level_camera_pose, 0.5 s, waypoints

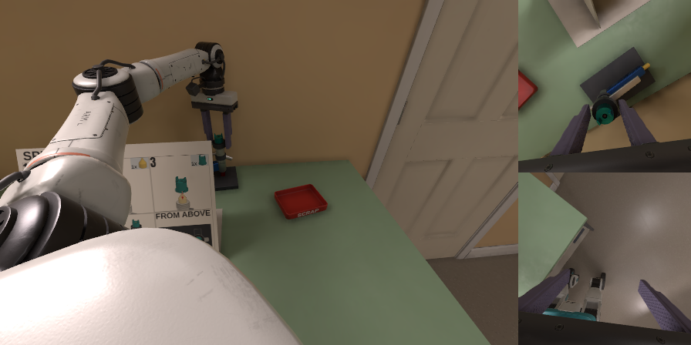R 371 177 -24, 0 100 0, 57 0 -82, 128. L -130 363 664, 0 100 0, -95 0 30, 53. Base. Head 55 36. Camera 517, 0 59 81, 100 0 0
R593544244500600500557500418128 L467591416500600500405500530053 B500500500 E500500

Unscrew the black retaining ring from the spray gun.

L468591416500600500404500529013 B499500500
